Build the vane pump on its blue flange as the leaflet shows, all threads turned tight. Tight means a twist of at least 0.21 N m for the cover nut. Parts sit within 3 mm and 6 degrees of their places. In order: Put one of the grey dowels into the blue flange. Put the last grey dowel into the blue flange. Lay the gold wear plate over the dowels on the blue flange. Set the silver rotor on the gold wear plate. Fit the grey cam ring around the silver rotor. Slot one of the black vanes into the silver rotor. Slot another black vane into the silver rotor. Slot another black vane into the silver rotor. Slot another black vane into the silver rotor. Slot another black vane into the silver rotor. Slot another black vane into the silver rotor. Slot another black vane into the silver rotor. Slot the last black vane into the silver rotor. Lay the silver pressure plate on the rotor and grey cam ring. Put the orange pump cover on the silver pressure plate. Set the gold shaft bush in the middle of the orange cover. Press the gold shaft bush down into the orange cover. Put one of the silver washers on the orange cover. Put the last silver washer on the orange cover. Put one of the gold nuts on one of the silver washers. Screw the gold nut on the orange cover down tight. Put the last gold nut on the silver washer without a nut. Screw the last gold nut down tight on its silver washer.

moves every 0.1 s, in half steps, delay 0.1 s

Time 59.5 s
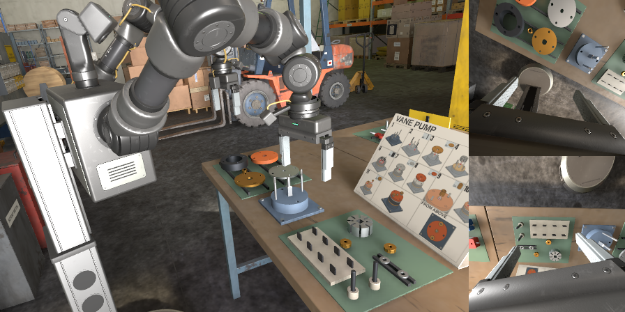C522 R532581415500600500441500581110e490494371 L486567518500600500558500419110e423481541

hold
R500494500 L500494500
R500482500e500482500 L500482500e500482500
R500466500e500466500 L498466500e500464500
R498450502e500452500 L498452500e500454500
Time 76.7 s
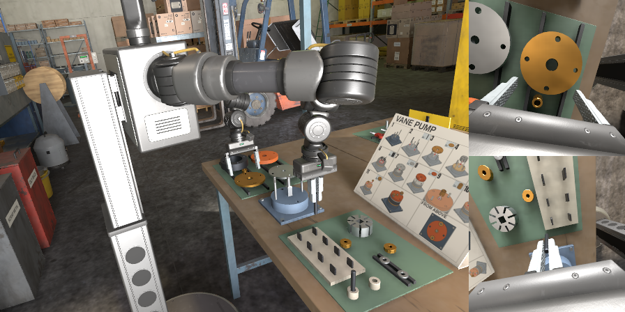C522 R544621453500600500407500463008e550526399 L495639549509597477407500464110e470550620

R466500597e536502614
R469506585
R478512557
R489514530
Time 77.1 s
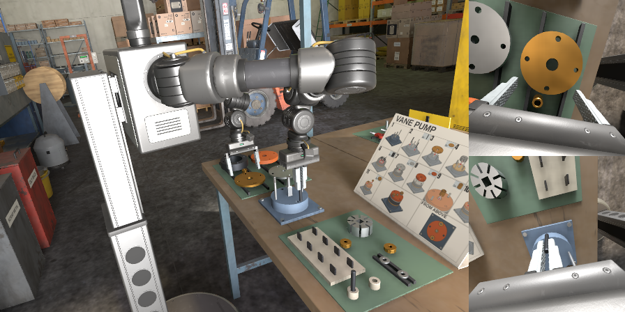C522 R537621473500600500407500463008e558527422 L495639549509597477407500464110e470550620

R496512510
hold
hold
hold
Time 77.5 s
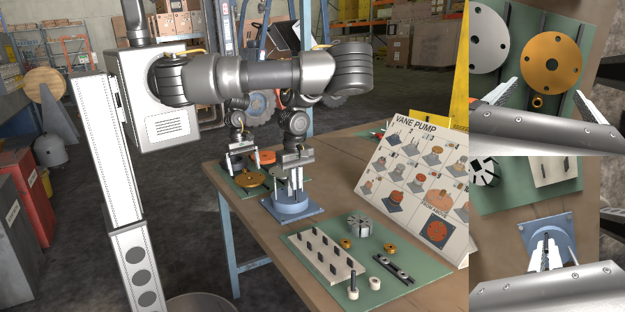C522 R536624477500600500407500463008e558529427 L495639549509597477407500464110e470550620

hold
hold
R502506500
R502512500
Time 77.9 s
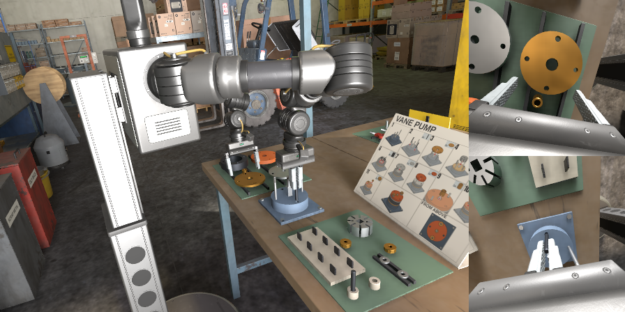C522 R536623477500600500407500463008e558529427 L495639549509597477407500464110e470550620

R500516502
R500516502
R500520500
R500524500
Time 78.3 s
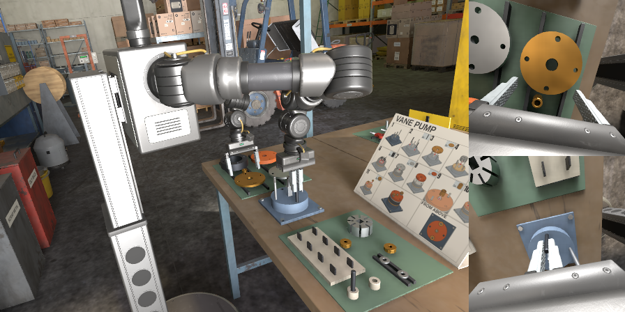C522 R536626477500600500407500463008e558531427 L495639549509597477407500464110e470550620

R500526500
R500524500
R500520500
hold
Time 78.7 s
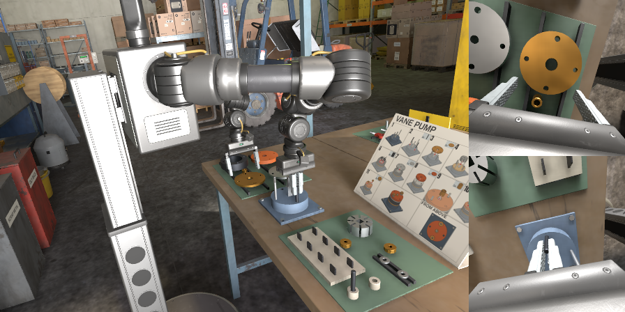C522 R536628477500600500407500463008e558533427 L495639549509597477407500464110e470550620

hold
hold
R500512500
R500508500
R500502500
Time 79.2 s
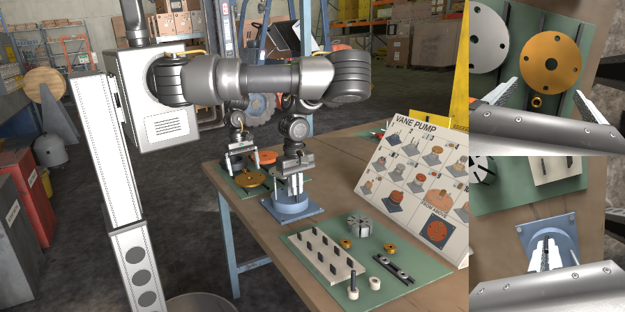C522 R536628477500600500407500463008e558533427 L494639549509597477407500464110e470550620

R500498500
R500496500
hold
hold
R500496500500502500516
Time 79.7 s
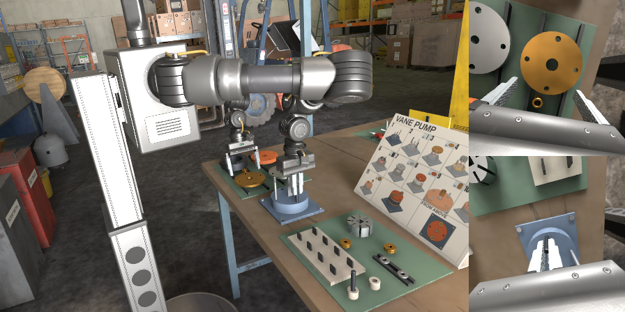C522 R536628477500600500407500463008e558533427 L495639549509597477407500464110e470550620

hold
hold
hold
hold
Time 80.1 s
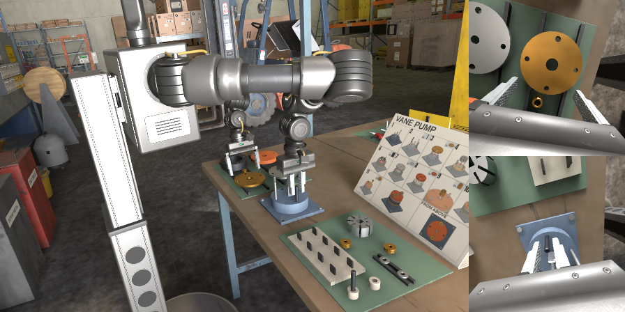C522 R536628477500600500407500464024e558532427 L495639549509597477407500464110e470550620

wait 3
R500486500
R500470500
R500458492
R503460478
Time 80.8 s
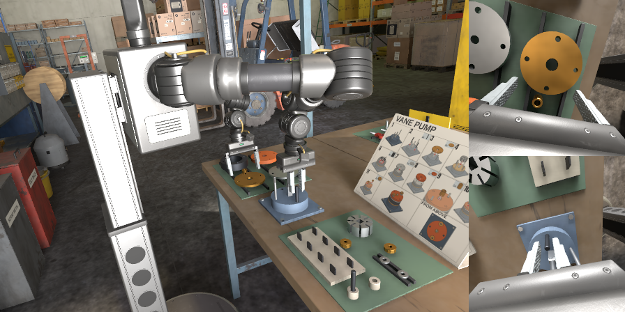C522 R536625477500600500407500464024e558530427 L495639549509597477407500464110e470550620

R508468446e486472441
R513478416500500500504e476480407
R516488397e465486384
R518494391e453496380
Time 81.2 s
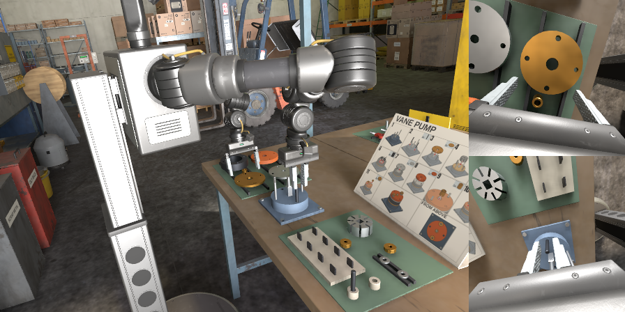C522 R538618467500600500407500464025e556525415 L495639549509597476407500464110e470550620

R518502389
R518504389
R518502393
R518504393
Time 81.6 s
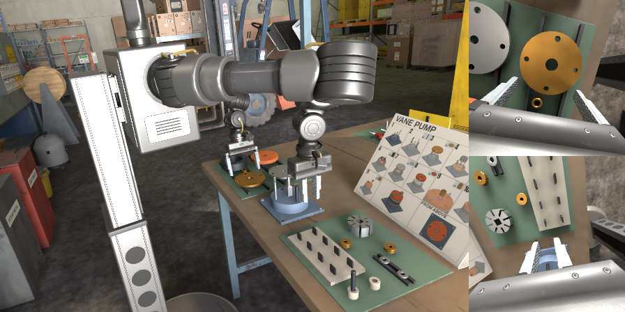C522 R542618445500600501407500464028e544525389 L495639549509597477407500464110e470550620

R518506391
R518508389
R518510389
R518512391
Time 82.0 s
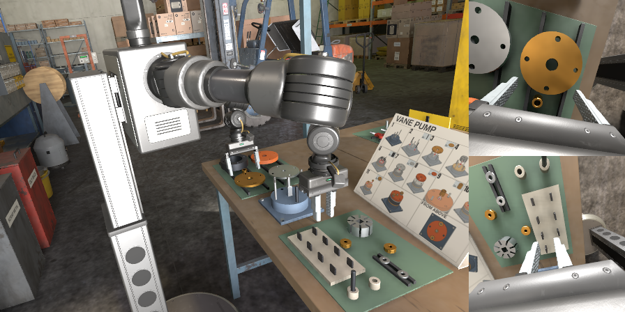C522 R545619423500600501407500464028e527528370 L495639549509597477407500464110e470550620

R518514391
R518516395
R518518401
R515520413e459510480
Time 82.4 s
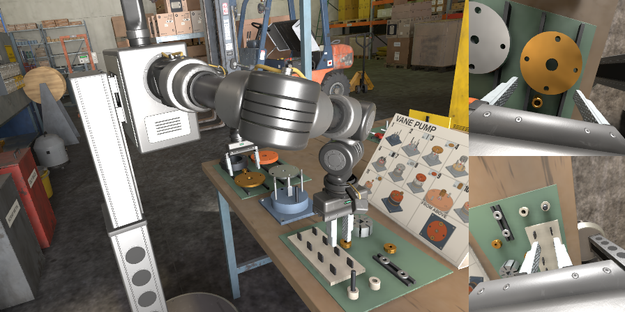C522 R549622401500600501407500464028e512530359 L495639549509597477407500464110e470550620

R510520444498498498500e476510489
R505520472
R502512492
R500506498
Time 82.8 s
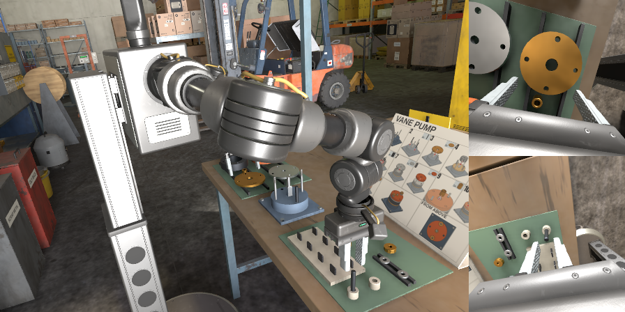C522 R551626388500600500407500463028e507531356 L495639549509597477407500464110e470550620

hold
hold
hold
R500514500
